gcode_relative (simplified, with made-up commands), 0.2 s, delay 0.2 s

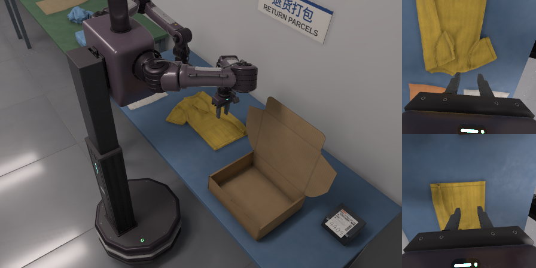R 430 -198 972, 0 0 -100, -100 -1 0, 39. L 397 100 972, 0 -1 -100, -100 -1 0, 40. Base. Camera -424 -1102 2042, 45 56 -70, 80 -60 4

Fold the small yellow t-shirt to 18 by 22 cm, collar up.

T1 G91 G1 X-5.7 Y-3.5 Z-7.3 A0.0 B0.0 C0.0 S30.4
T2 G91 G1 X-10.9 Y-3.3 Z-7.2 A0.0 B0.0 C0.0 S31.1
